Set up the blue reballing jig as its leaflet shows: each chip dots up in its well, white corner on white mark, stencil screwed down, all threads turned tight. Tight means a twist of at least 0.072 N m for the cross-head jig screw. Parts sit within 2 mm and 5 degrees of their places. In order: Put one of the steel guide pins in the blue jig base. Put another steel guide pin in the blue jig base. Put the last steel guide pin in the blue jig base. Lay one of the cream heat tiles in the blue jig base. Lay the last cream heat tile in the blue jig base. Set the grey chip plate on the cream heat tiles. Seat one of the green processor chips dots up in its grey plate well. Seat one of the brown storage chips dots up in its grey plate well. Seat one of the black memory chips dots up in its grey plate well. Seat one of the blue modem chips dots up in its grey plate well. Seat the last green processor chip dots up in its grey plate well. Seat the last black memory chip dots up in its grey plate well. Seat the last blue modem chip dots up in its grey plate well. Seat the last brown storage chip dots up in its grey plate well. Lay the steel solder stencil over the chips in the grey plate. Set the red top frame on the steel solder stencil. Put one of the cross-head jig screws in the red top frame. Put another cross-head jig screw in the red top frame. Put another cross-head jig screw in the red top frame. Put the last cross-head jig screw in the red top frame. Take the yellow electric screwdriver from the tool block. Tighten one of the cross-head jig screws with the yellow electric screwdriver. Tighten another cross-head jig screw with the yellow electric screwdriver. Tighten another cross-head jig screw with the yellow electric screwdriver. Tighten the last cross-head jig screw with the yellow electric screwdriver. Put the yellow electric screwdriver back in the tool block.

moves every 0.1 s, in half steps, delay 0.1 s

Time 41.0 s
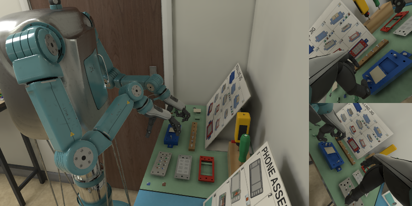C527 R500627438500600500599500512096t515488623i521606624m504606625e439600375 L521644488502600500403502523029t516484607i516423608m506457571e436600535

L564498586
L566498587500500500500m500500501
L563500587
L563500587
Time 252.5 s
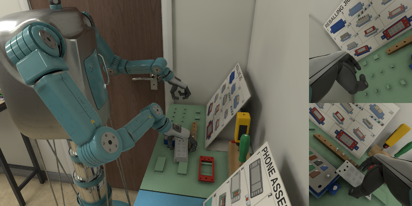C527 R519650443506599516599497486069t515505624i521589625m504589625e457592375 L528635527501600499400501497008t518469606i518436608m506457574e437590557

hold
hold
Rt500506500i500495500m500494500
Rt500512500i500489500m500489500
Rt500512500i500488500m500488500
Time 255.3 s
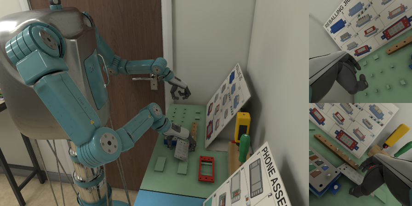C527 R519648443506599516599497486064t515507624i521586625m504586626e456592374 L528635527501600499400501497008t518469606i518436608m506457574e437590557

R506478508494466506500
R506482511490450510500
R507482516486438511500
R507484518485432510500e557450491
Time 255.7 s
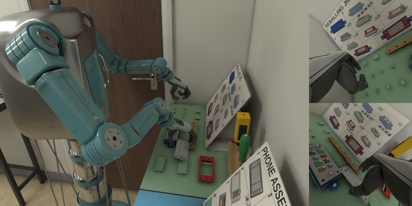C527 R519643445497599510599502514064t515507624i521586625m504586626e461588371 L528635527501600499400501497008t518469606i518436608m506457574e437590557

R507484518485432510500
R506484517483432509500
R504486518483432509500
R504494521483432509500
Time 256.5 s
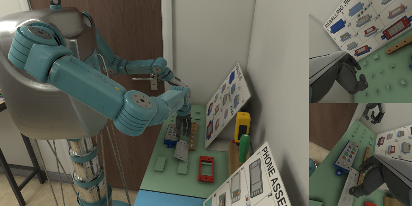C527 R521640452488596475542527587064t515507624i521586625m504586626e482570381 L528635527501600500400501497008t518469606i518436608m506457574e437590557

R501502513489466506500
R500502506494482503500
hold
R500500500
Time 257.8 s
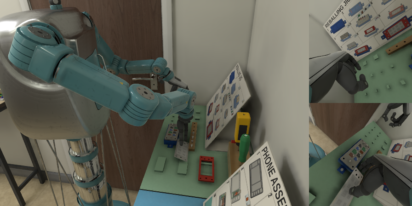C527 R522648454492594466521535591064t515507624i521586625m504586626e483571393 L528635527501600499400501497008t518469606i518436608m506457574e437590557

R496506487
R496502482
R496502479
R496502479
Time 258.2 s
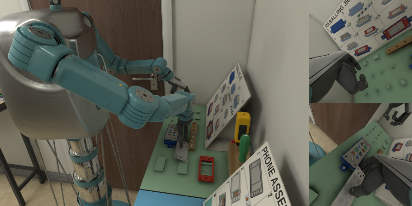C527 R521649452493594467521534592064t515507624i521587625m504586626e483572391 L528635527501600499400501497008t518469606i518436608m506457574e437590557

R497502480
R497502480i500499500
R496502479e501494479
R496502479m500500499
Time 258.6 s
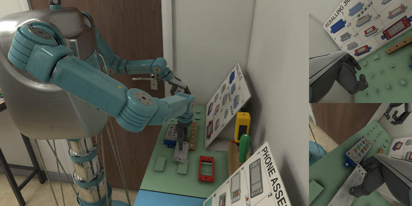C527 R520649448493594467521534592065t515507624i521587625m504586626e482572387 L528635527501600499400501497008t518469606i518436608m506457574e437590557

R496502479i500498500
R496502479
R497502480
R496502482
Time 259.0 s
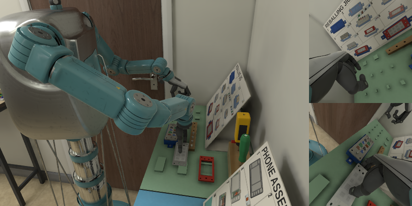C527 R519649444493594467521534592065t515507624i521587625m504586625e482571383 L528635527501600499400501497008t518469606i518436608m506457574e437590557

R496502482
R496502482
R496502482i500498500
R499502487
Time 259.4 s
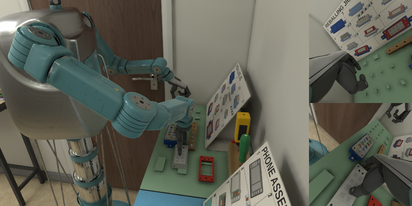C527 R518649440493594467521534592065t515507624i521587625m504586625e481571379 L528635527501600499400501497008t518469606i518436608m506457574e437590557

R500502494500500500500
Ri500498501
hold
hold
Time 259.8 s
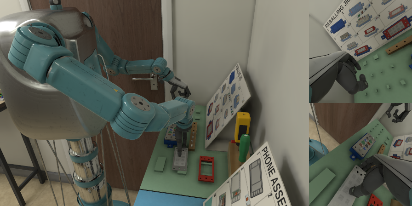C527 R518649440493594467521534592064t515507624i521586626m504586625e481571378 L528635527501600499400501497008t518469606i518436608m506457574e437590557

R500502492
R498502484i499499500
R497502480
R497502480
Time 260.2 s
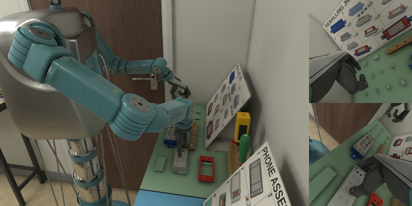C527 R518649438493594467521534592064t515507624i521586626m504587625e480571376 L528635527501600499400501497008t518469606i518436608m506457574e437590557

R498502482
R498502482500502500500i500499499
R503502483500504500500
R506500483497506500500
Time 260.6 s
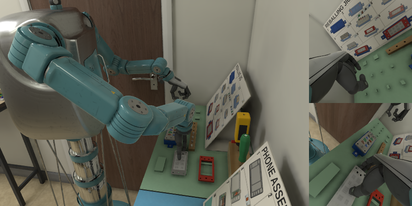C527 R517650434492594467522533592064t515507624i520586625m504587625e479571373 L528635527501600499400501497008t518469606i518436608m506457574e437590557

R510500487497508500500i501500500
R511500489500510500500
R513500490500510500500
R510500490500510500500
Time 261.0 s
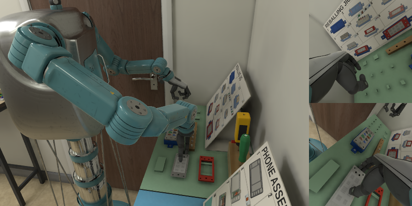C527 R519650431490594467528534590064t515507624i521586625m504587625e479571372 L528635527501600499400501497008t518469606i518436608m506457574e437590557

R507500493
R503500497
R503500506
R503500511i500501500
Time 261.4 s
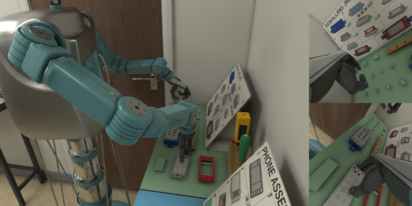C527 R520649430489594468531534589064t515507624i522586625m504587625e479570371 L528635527501600499400501497008t518469606i518436608m506457574e437590557

R503494514
R503486511
R503470506500502500500
R500458500501508499500
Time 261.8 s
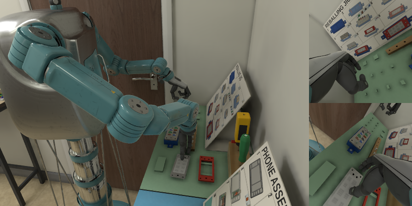C527 R521647432489594468531534589065t515507624i522586625m504587625e480570373 L528635527501600499400501497008t518469606i518436608m506457574e437590557

R500466494506524497500
R499484487508540497500e487496465
R497498483511554494500
R496502482511562491500
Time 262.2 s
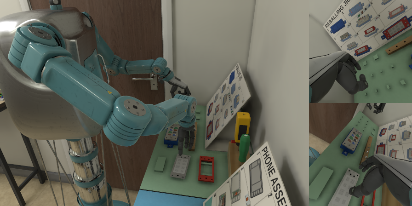C527 R521642431485596474550530581065t515507624i522586625m504587625e479568367 L528635527501600499400501497008t518469606i518436608m506457574e437590557

R494502480511566489500
R494502480511568489500
R493502479510570487500
R493502479507570487500
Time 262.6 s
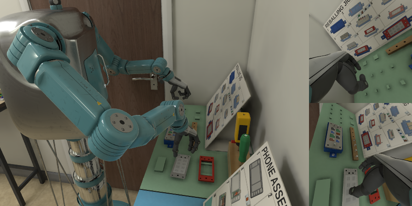C527 R520642427484598490585519550065t515507624i522587625m504587625e471572360 L528635527501600499400501497008t518469606i518436608m506457574e437590557

R493504482504568484500
R493504482503568483500
R491504483501568484500e475534517
R491502486500564486500e482530527
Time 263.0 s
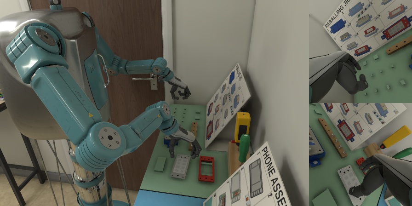C527 R518643423493600500600507503065t515507624i522587625m504587625e463580359 L528635527501600499400501497008t518469606i518436608m506457574e437590557

R494502489497552489500e487526527
R496502493497536492500
R499502496499518496500
hold
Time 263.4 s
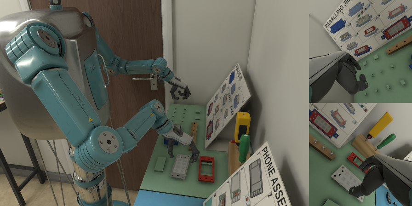C527 R518643421500600500595500470065t515507624i522587625m504587625e460585363 L528635527501600499400501497008t518469606i518436608m506457574e437590557

hold
hold
R500510500499500499500t500495500i500505500m500505500
R501518499t500494500i500506500m500506500
R501520499
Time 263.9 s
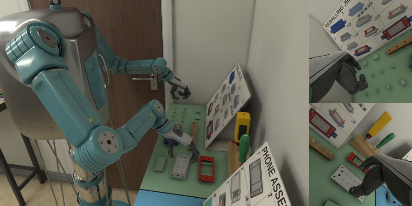C527 R518644421501600500595499469067t515506624i522588625m504588625e459586364 L528635527501600499400501497008t518469606i518436608m506457574e437590557

R503518500500500497500
R501512501
hold
hold
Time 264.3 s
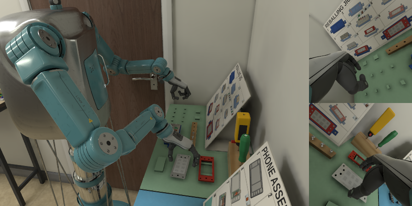C527 R518647421502600500595498469076t515501624i522592625m504592625e459587365 L528635527501600499400501497008t518469606i518436608m506457574e437590557

R499512499
R500524497
R500530500
R500526500
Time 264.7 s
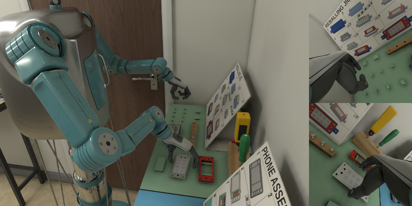C527 R518650421502600499595498469076t515501624i522592625m504592625e458588366 L528635527501600499400501497008t518469606i518436608m506457574e437590557

R500514500
R499506499
Rt501501500
hold
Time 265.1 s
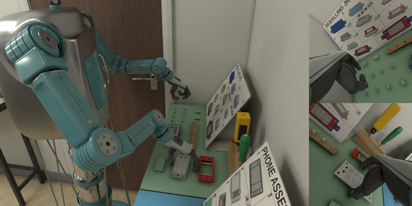C527 R518653421502600500595498469077t515501624i522592625m504592625e457588367 L528635527501600499400501497008t518469606i518436608m506457574e437590557

hold
Rt501506500i500493500m500494500
Rt500512500i500487500m500488500
Rt500514500i500487500m500488500
Rt501514500i500489500m500488500
Rt501514500i500495500m500495500
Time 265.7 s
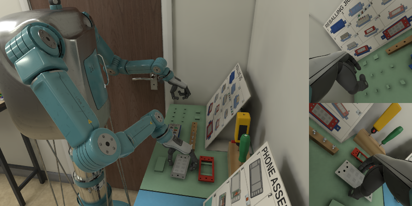C527 R518653421501600500595499469063t514504624i522581625m504582625e457588366 L528635527501600499400501497008t518469606i518436608m506457574e437590557

Rt501514500i500497500m500496500
Rt501506500i499498500m500499500
Rt501516500i499491499m500496500
Rt502526497i499485497m500493498
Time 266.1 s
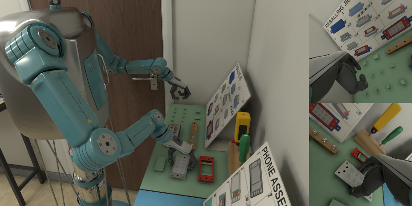C527 R518653421501600500595499469054t514507624i521575625m504576625e457588366 L528635527501600499400501497008t518469606i518436608m506457574e437590557

Rt502530496i500485497m500493498
R503502497t503532495i500485496m500492498
R503494497i500484496
R503486497
R501480499i499483496m500491498
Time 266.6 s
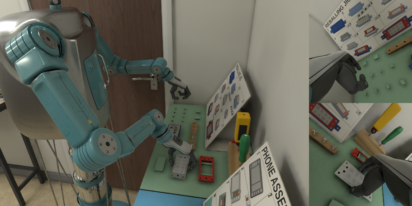C527 R518652421502600500595499469050t514509624i522574625m504574625e457588366 L528635527501600499400501497008t518469606i518436608m506457574e437590557

R501472501
R500460503e513486493
R499454521
R495456551499498501500
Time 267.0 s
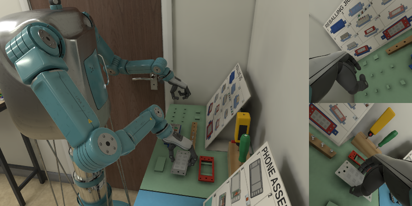C527 R518646421502600500595498469050t514509624i521574625m504575625e459587365 L528635527501600499400501497008t518469606i518436608m506457574e437590557

R493468581499496501500
R491484600500494500500
R491496612500494500500e523512590
R491498612500494500500e520508596
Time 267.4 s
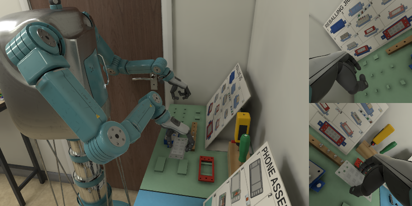C527 R517640436502600499596498471050t514509624i521574625m504575625e463588376 L528635527501600499400500497008t518469606i518436608m506457574e437589557

R491500612500496500500e515504599
R489500613500496500500e508498600
R491500606500494500500e505492595
R491500592501494499500e510482581
